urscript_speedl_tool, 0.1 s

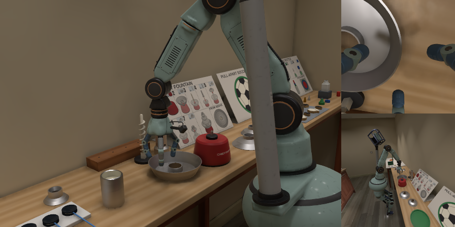R -48 471 1107, 0 100 0, -84 0 -54, 80, tips 0 -48 146, 41 24 147, -41 24 147. Base. Camera 1369, -1 27 96, 100 3 0

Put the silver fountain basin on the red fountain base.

speedl(in_tool([-0.048, -0.075, 0.027, 0.00, 0.00, 0.66]), a=5)
rq_move(111)
set_thumb([0.000, 0.000, 0.000])
set_index([0.000, 0.000, 0.000])
set_middle([0.000, 0.000, 0.000])
set_base([0.000, 0.000, 0.00])
